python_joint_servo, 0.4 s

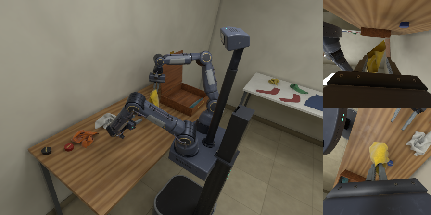R joints -21 33 23 78 -27 86 -78, 444 -3 338, 0 0 -100, 81 58 0, 9. L joints 25 49 -4 93 54 86 -148, 459 171 169, 0 -99 -13, 100 0 0, 55. Torso joints 592. Base. Camera -261 1013 1006, 44 -71 -55, -80 -59 11
right.servo_j([-0.372, 0.578, 0.405, 1.358, -0.474, 1.504, -1.354])
right.gripper.move(0.009)
left.servo_j([0.436, 0.855, -0.076, 1.619, 0.950, 1.497, -2.587])
left.gripper.move(0.055)
torso.move(0.592)
base.move(0.000, 0.000, 0.000)

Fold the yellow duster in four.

right.servo_j([-0.358, 0.585, 0.451, 1.317, -0.491, 1.555, -1.565])
right.gripper.move(0.005)
left.servo_j([0.437, 0.897, -0.061, 1.612, 0.997, 1.536, -2.615])
